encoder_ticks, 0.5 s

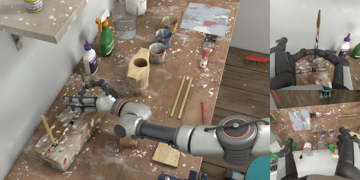R joints 135 34 -124 65 -55 100 113, 593 -283 439, 0 0 -100, 0 100 0, 126, tips 0 -75 145, 23 74 147, 0 74 147, -23 74 147. L joints 75 25 -97 33 -109 -19 -70, 933 260 155, 97 -26 -2, -26 -96 -3, 3, tips 0 13 129, 23 -82 143, 0 -8 131, -23 -83 142. Torso joints 740. Camera 503 870 1009, 23 -59 -77, -94 -33 -2
3583,2430,633,2786,1423,3190,3337,126,0,-75,145,23,74,147,0,74,147,-23,74,147,2905,2333,943,2419,803,1833,1255,3,0,13,129,23,-82,143,0,-8,131,-23,-83,142,740

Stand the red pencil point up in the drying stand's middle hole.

3583,2430,633,2787,1423,3190,3337,126,0,-75,145,23,74,147,0,74,147,-23,74,147,2905,2333,944,2419,803,1833,1255,19,0,19,129,23,-95,136,0,-18,131,-23,-96,135,740
